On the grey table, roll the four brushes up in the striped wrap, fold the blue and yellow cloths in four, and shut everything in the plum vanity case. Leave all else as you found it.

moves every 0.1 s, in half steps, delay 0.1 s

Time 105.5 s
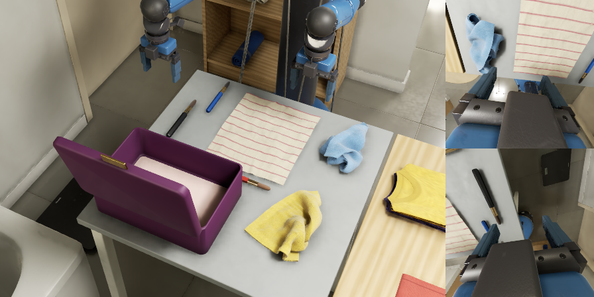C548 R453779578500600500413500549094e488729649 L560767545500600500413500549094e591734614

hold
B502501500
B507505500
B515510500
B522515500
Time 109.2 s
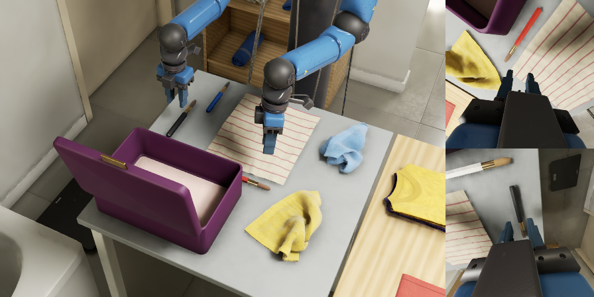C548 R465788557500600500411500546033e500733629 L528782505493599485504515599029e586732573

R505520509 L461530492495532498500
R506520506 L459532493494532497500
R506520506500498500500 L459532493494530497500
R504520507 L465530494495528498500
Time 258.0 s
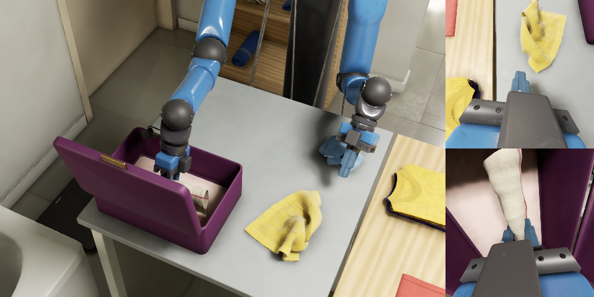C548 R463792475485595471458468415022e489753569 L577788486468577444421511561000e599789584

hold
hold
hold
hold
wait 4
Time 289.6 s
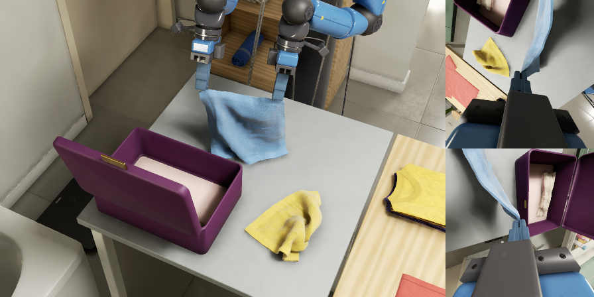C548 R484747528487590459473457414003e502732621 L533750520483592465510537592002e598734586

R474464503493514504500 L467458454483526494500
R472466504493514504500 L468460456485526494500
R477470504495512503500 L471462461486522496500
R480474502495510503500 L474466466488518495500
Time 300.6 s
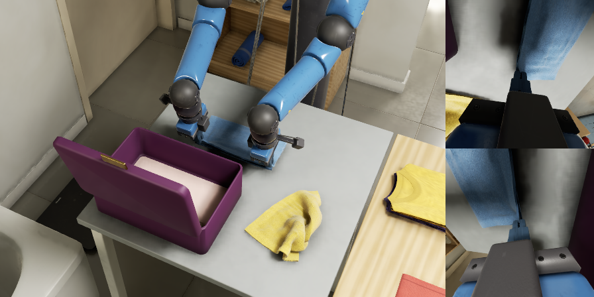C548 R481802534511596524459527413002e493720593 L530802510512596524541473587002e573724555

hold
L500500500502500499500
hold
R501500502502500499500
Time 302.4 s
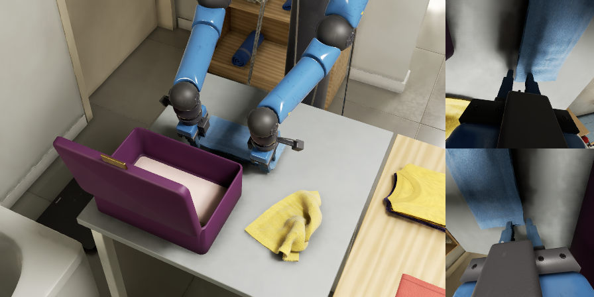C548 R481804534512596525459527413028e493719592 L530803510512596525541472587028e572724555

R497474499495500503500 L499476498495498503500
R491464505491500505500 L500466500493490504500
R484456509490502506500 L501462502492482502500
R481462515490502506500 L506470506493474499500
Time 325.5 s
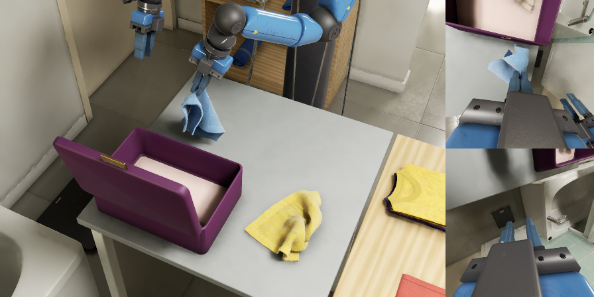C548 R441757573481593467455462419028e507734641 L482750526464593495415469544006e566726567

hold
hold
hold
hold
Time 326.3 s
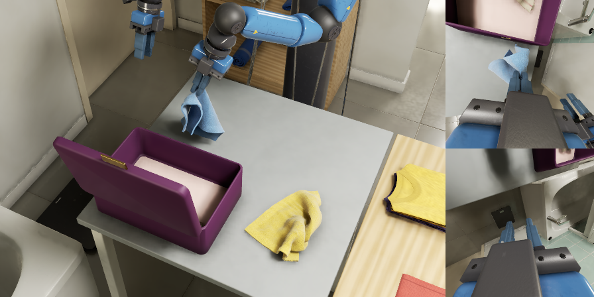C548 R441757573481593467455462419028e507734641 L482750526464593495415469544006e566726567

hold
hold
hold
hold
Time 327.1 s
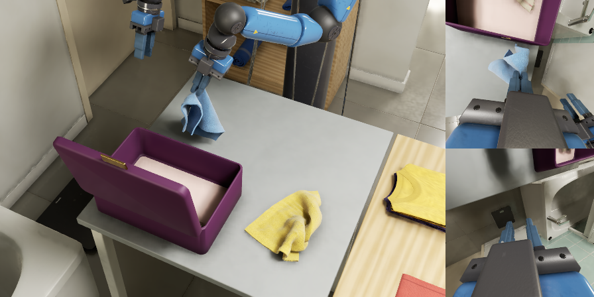C548 R441757573481593467455462419028e507734641 L482750526464593495415469544006e566726567

hold
hold
hold
hold
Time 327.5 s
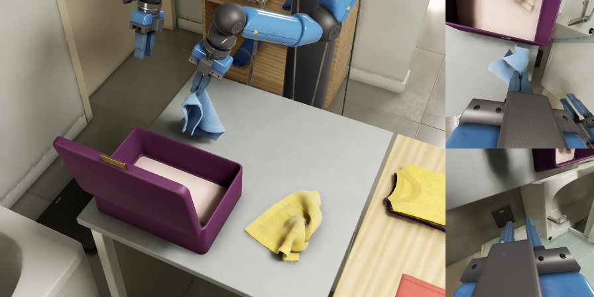C548 R441757573481593467455462419028e507734641 L482750526464593495415469544006e566726567

hold
hold
hold
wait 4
L503508501499502498500
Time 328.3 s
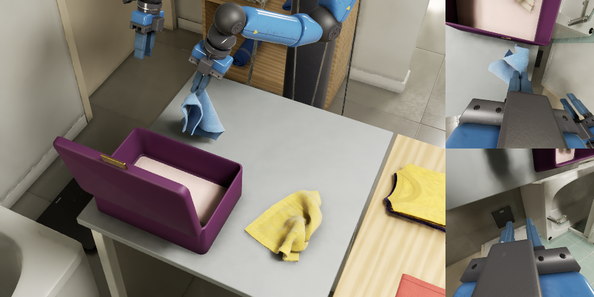C548 R441757573481593467455462419028e507734641 L482750526464593495415469544006e566726567

L506516503500504496500
L512530505501506493500
L517542506500508491500
L521546513500508491500
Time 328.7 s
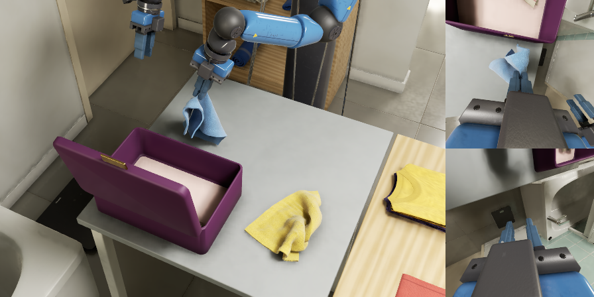C548 R441757573481593467455462419028e507734641 L483755527467594496416473547006e567726568

L525544520501508490500
L527542524501508490500
L528542526500508491500
L529540527500508491500
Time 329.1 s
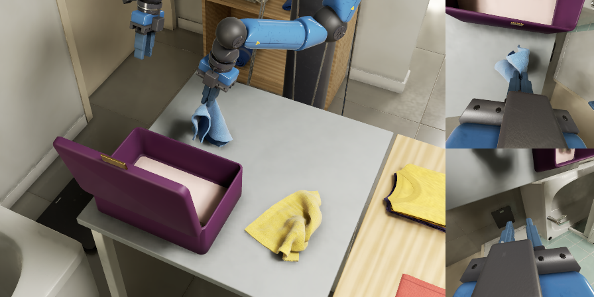C548 R441757573481593467455462419028e507734641 L489765531474597498417479552006e571728570

L531538526502506492500
L529538527502506492500
L530538529502506492500
L530536529502506492500
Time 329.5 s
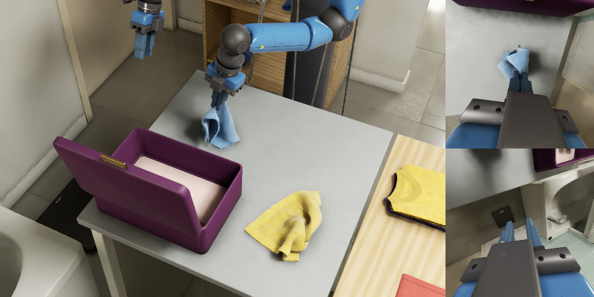C548 R441757573481593467455462419028e507734641 L495774537480598500419484556006e576730574

L530534529501506493500
L532534533501506493500
L532532533502506492500
L533532534502506492500
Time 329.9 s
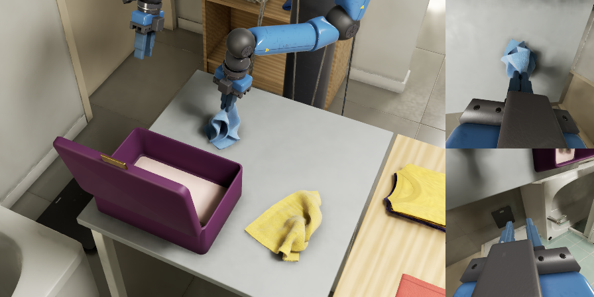C548 R441757573481593467455462419028e507734641 L502782544486599502420488559006e581732578

L533530534502506492500
L533526534502504495500
L534524536502504495500
L535522538503504494500
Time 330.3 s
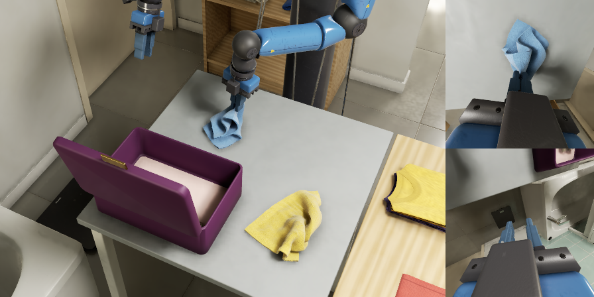C548 R441758573481593467455462419028e507734641 L510788552491600504422491562005e587733581

L535520538503504494500
L535520538503504494500
L533520539503504494500
L531518535503504496500
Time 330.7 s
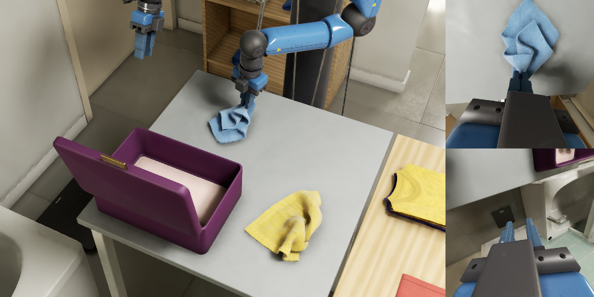C548 R441757573481593467455462419028e507734641 L517793560497600506424494564005e593734585

L527516528503504496500
L519510522
L511506515
L506504506502500499500
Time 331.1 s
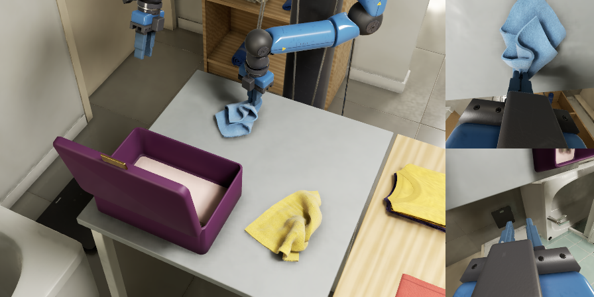C548 R441757573481593467455462419028e507734641 L523796566499600507425495566005e599734587

hold
hold
hold
L500498500498500501522
hold
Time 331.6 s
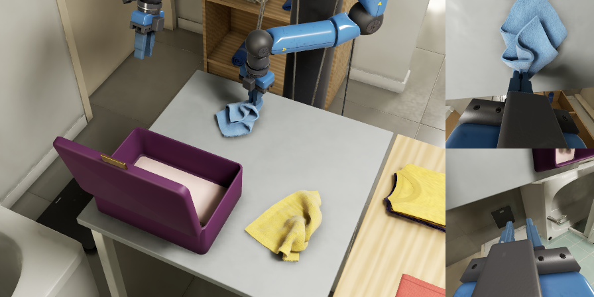C548 R441758573481593467455462419028e507734641 L523796566500600508425494566005e599734587

L500500500
hold
hold
hold
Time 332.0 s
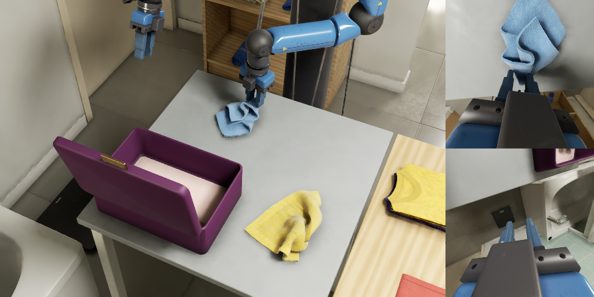C548 R441757573481593467455462419028e507734641 L523796566499600507425495566027e599734587

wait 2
L500496500
L500486500500504500500
L502474499500510500500
L500458496498520501500
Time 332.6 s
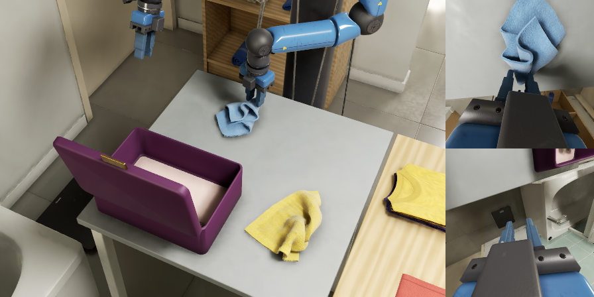C548 R441757573481593467455462419028e507734641 L523794566499600507427494568027e599734587

L498450492498528501500
L490460487498534501500
L486476483497536502500
L485486481497536502500
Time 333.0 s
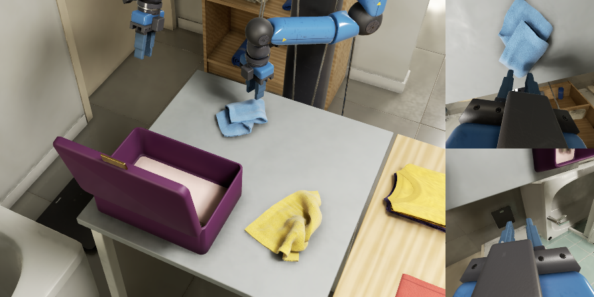C548 R441757573481593467455462419028e507734641 L522786565500600506441495580027e598734586

L483488482497536499500
L483490482497536499500
L482492480498536501500
L482494480498534501500
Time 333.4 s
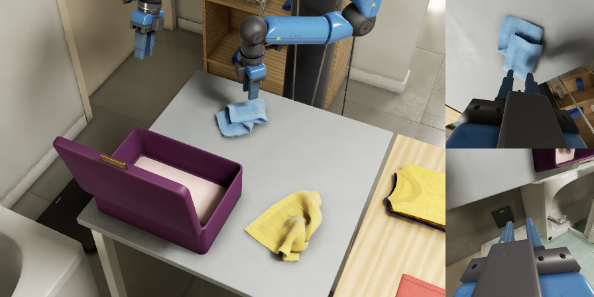C548 R441757573481593467455462419028e507734641 L518783560500600504465496594027e593734585

L483494482498534501500
L483494482498536501500
L485496481497536502500
L483496482497536502500
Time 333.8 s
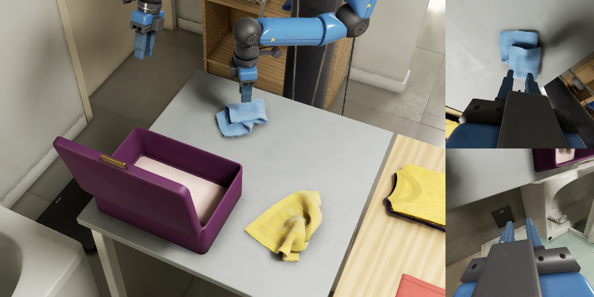C548 R441757573481593467455462419028e507734641 L515782556501600503492497600027e588734583

L484498484498536501500
L484498484498536501500
L485500485498536501500
L486502487498534501500
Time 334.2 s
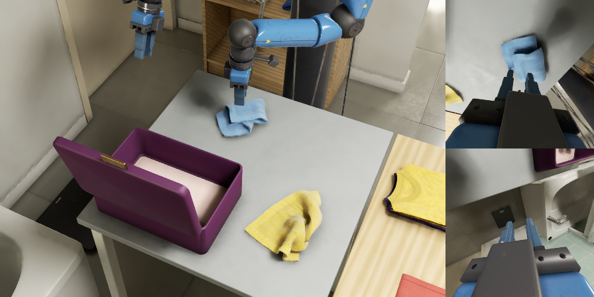C548 R441757573481593467455462419028e507734641 L511781552500600501520499598027e584733581

L485502485498534501500
L486504487500536500500
L487506489500536500500
L487506489500536500500
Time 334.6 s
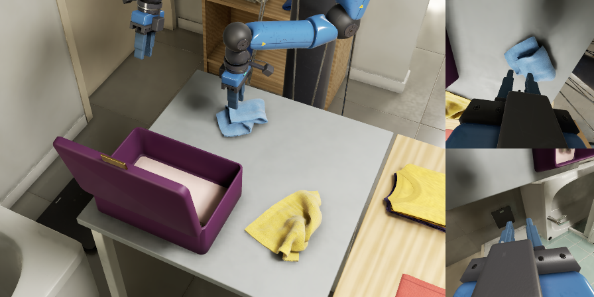C548 R441757573481593467455462419028e507734641 L508782549500600500546500589027e581732579

L487506489498536501500
L488508491498536501500
L489508492500536500500
L489508492500536500500
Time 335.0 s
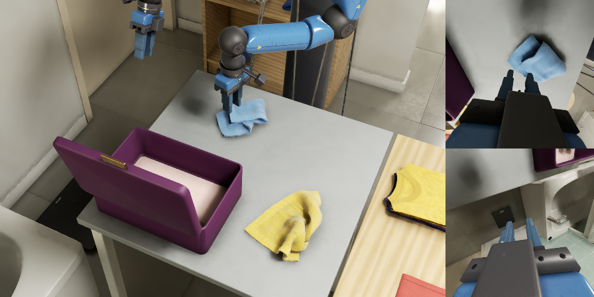C548 R441757573481593467455462419028e507734641 L505784547500600500571500570027e578731578

L486508492500536500500
L488508491500534500500
L488508491500534500500
L489508492500532500500
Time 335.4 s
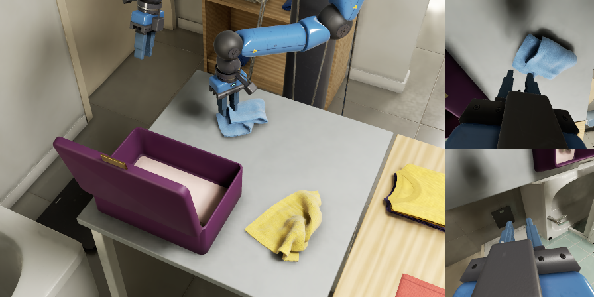C548 R441757573481593467455462419028e507734641 L502786545500600500586500551027e575731577

L492506493500528500500
L494504494500518500500
L495502496500510500500
L497500499498506501500
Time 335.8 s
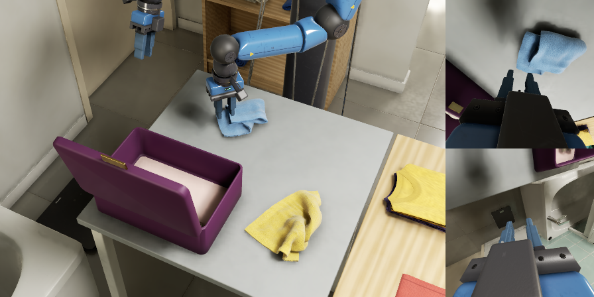C548 R441757573481593467455462419028e507734641 L500787543500600500595500533027e573730575

L500500500
hold
hold
L500508500
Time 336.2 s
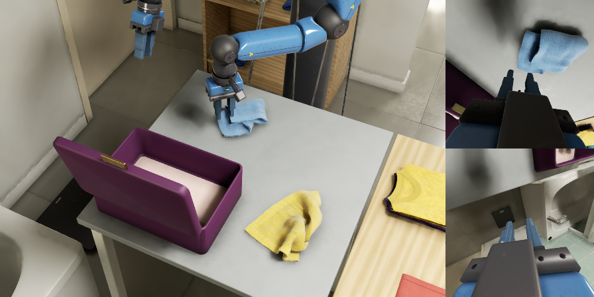C548 R441757573481593467455462419028e507734641 L500787543500600500595500530027e573730575

L502520499
L501532497500498500500
L503540496
L503542496500498500500
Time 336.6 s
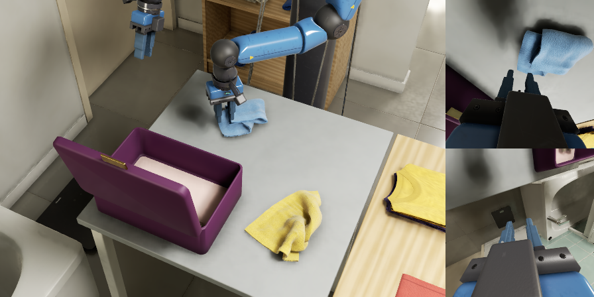C548 R441757573481593467455462419028e507734641 L500792543500600500595500531027e573730575

L503542498
L503540496500498500500
L503538496
L502530499
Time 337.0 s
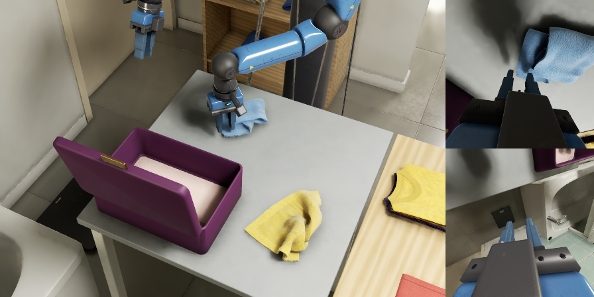C548 R441757573481593467455462419028e507734641 L500801542500600500595500532027e572729575

L502522499
L500514500500498500500
L500508500
hold
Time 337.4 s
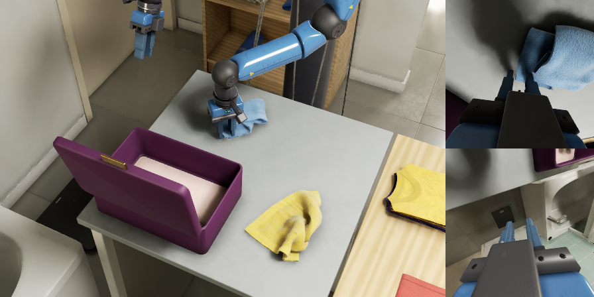C548 R441757573481593467455462419028e507734641 L501806542500600500595500533028e571729574

hold
L500506500501500502493
hold
hold
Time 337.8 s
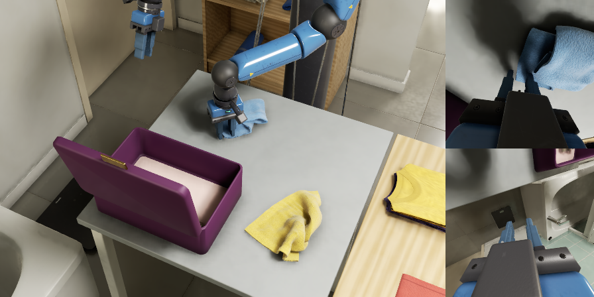C548 R441757573481593467455462419028e507734641 L501806542500600500594500533028e571729574

L500506500498500501493
hold
L500504500500500500494
hold
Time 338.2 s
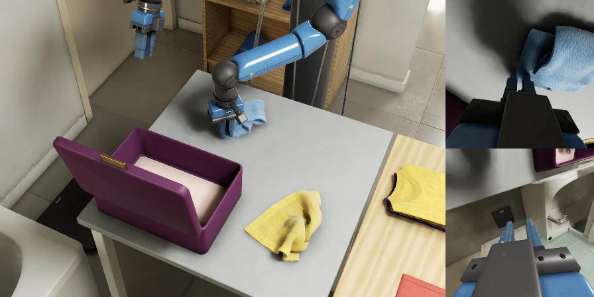C548 R441757573481593467455462419028e507734641 L501807542500600500594500533014e571729574

L498504501498500501497
hold
L501504502500500500497
hold
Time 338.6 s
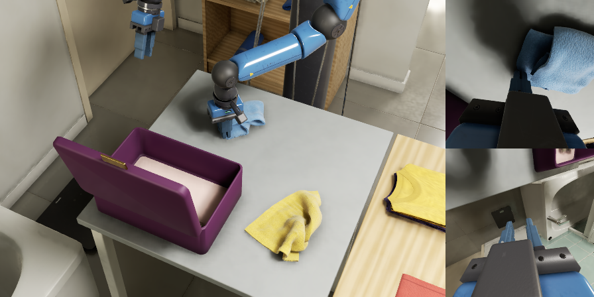C548 R441757573481593467455462419028e507734641 L501807542500600500594500533003e571729574

hold
L501504502500500500504
hold
hold
hold
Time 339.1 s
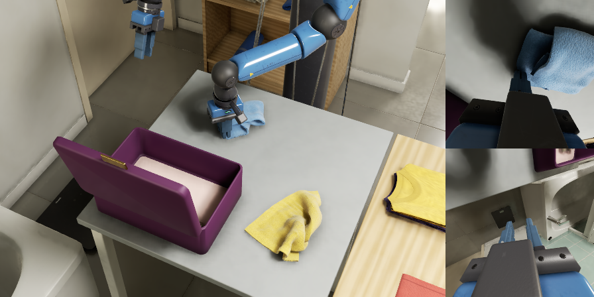C548 R441757573481593467455462419028e507734641 L500807542500600500594500533002e571729574

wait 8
L503496498
L505484497498498501500
L507464492496494505500
L509446488492490507500
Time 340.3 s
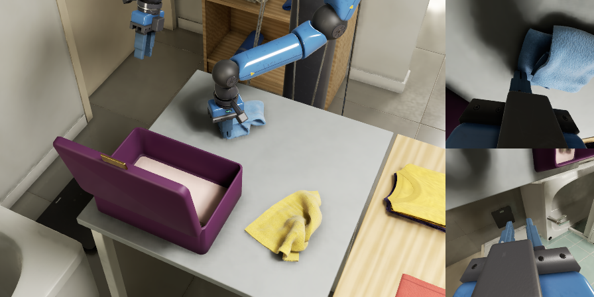C548 R441758573481593467455462419028e507734641 L501804541499600499594501534002e574730575

L511440487491488505500
L513438486491488505500
L510436485492488507500
L510436485492488507500
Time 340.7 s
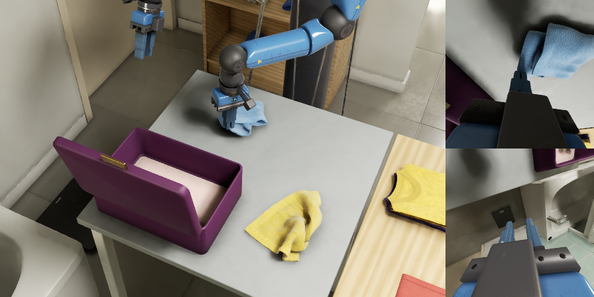C548 R441757573481593467455462419028e507734641 L503792538495600493591507541002e578731577

L509436483490488508500
L509438483491488508500
L509436483489488509500
L509434483490488510500
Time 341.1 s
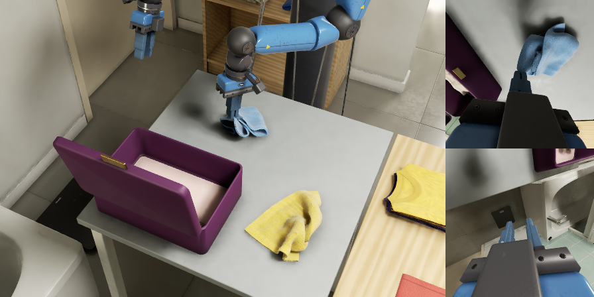C548 R441757573481593467455462419028e507734641 L505778535490599486586515548002e582732578

L508436482488488511500
L506436483488488511500
L506436483487486514500
L506436483487486514500
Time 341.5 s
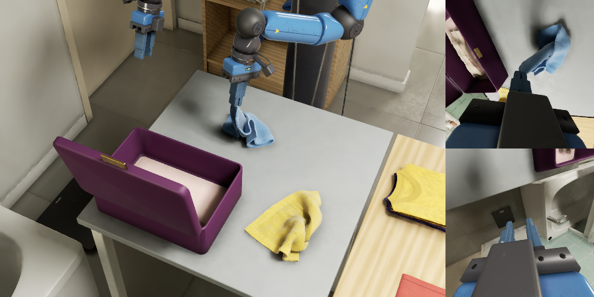C548 R441757573481593467455462419028e507734641 L507764531484596476580527554002e584733579

L506436483487488514500
L505434481485486515500
L507434480485486515500
L506436483485486515500
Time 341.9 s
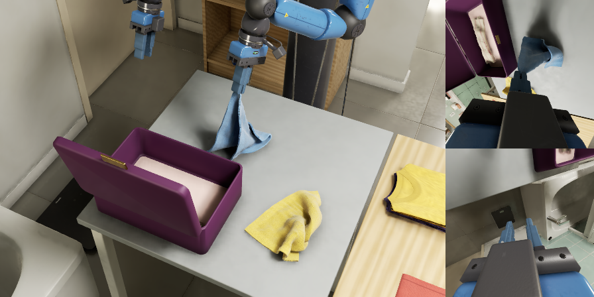C548 R441757573481593467455462419028e507734641 L509747526476590463568543559002e586733580

L505434481486486517500
L505434481486488517500
L507434480485486515500
L508434482485486515500
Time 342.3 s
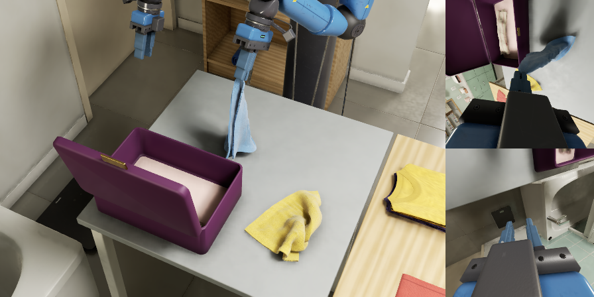C548 R441757573481593467455462419028e507734641 L510735523470583453558555560002e585733580

L505440484485488515500
L504448486489490513500
L503464489493492508500
L503478494496496505500
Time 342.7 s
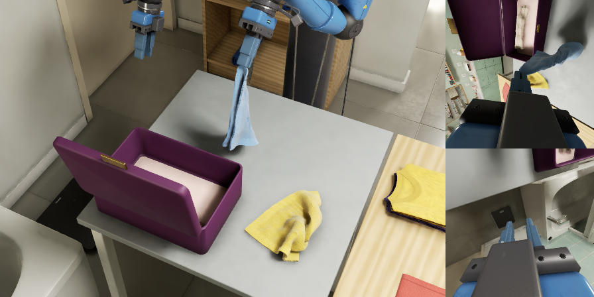C548 R441757573481593467455462419028e507734641 L511721519466574442546567559002e583733579

L501490497497498502500
hold
hold
hold
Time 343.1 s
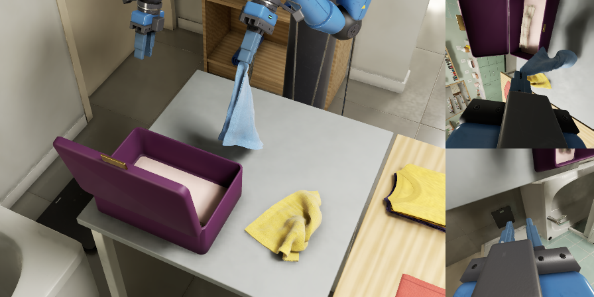C548 R441757573481593467455462419028e507734641 L511719518466572440543569558002e582732579

hold
hold
hold
hold
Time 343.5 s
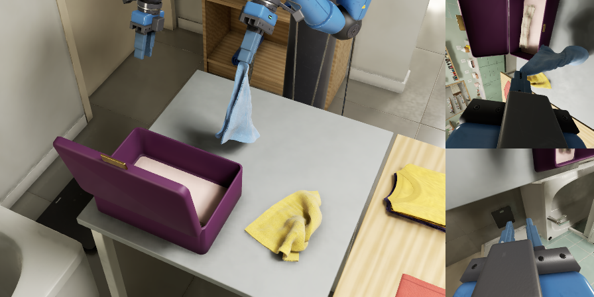C548 R441757573481593467455462419028e507734641 L511719518466572440543569558002e582732579

hold
hold
hold
hold
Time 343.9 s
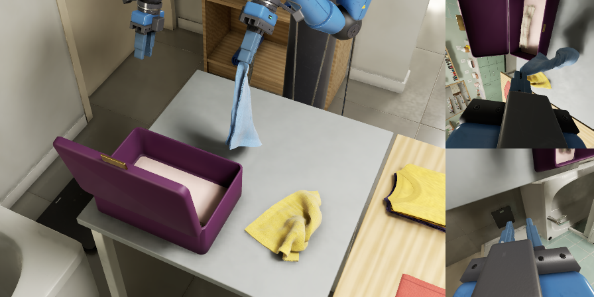C548 R441757573481593467455462419028e507734641 L511719518466572440543569558002e582732579

hold
hold
hold
hold
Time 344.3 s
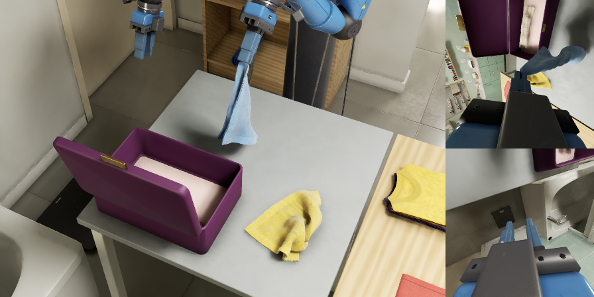C548 R441757573481593467455462419028e507734641 L511719518466572440543569558002e582732579

hold
hold
hold
hold
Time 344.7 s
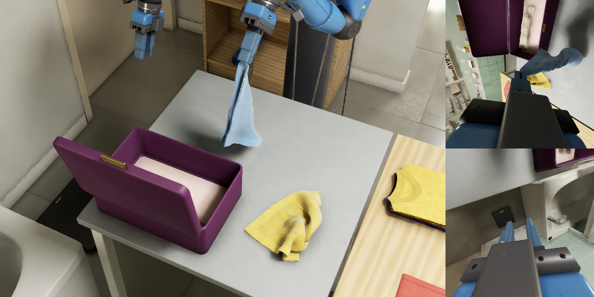C548 R441757573481593467455462419028e507734641 L511719518466572440543569558002e582732579

hold
hold
hold
hold
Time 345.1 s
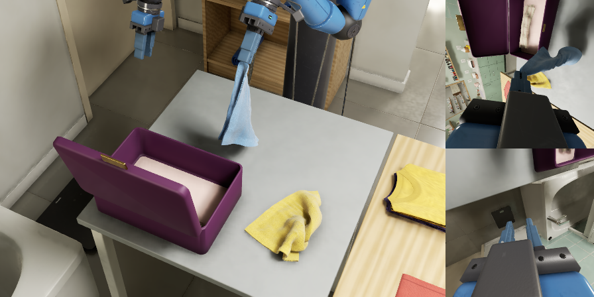C548 R441757573481593467455462419028e507734641 L511719518466572440543569558002e582732579

hold
hold
hold
hold
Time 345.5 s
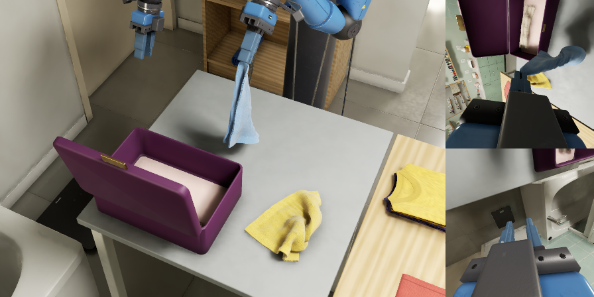C548 R441757573481593467455462419028e507734641 L511719518466572440543569558002e582732579

hold
hold
hold
hold
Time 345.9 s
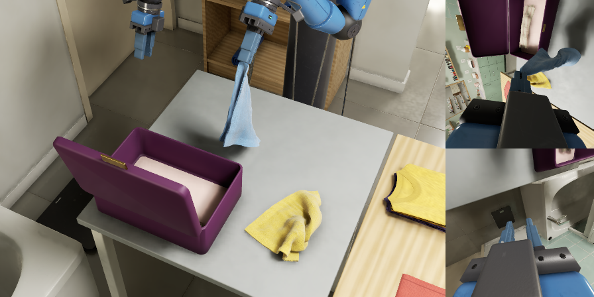C548 R441757573481593467455462419028e507734641 L511719518466572440543569558002e582732579

hold
hold
hold
hold
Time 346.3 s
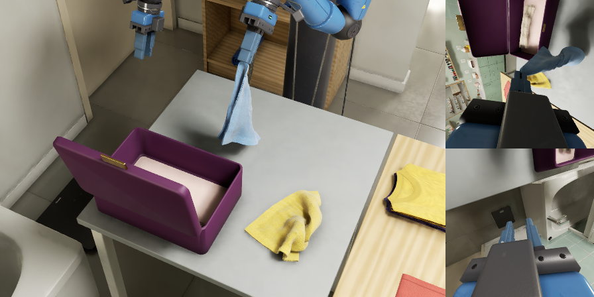C548 R441757573481593467455462419028e507734641 L511719518466572440543569558002e582732579

hold
hold
hold
hold
